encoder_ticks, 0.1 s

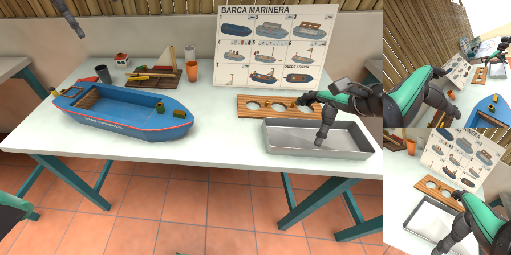R joints 50 46 -39 104 54 -69 31, 568 -156 86, -4 22 -97, 98 22 1, 96, tips 15 -30 112, 21 123 113, 4 124 114, -13 124 110, -29 120 89. L joints 61 73 -20 77 126 -76 -36, 532 400 341, 21 -51 -83, -69 53 -50, 96, tips 15 12 123, 21 -106 124, 4 -106 125, -13 -107 122, -28 -104 102. Torso joints 219. Base. Head 18 40. Camera 147 27 466, 62 24 -75, 31 -95 -5
2618,2566,1607,3236,2661,1264,2405,96,15,-30,112,21,123,113,4,124,114,-13,124,110,-29,120,89,2739,2884,1817,2925,3483,1182,1640,96,15,12,123,21,-106,124,4,-106,125,-13,-107,122,-28,-104,102,219,0,0,2048,2257,2502

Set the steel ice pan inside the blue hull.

2621,2563,1600,3235,2647,1257,2411,96,15,-30,113,21,124,113,4,125,114,-13,124,110,-29,120,90,2739,2884,1817,2925,3483,1182,1640,96,15,12,123,21,-106,124,4,-106,125,-13,-107,122,-28,-104,102,219,0,0,2048,2257,2502
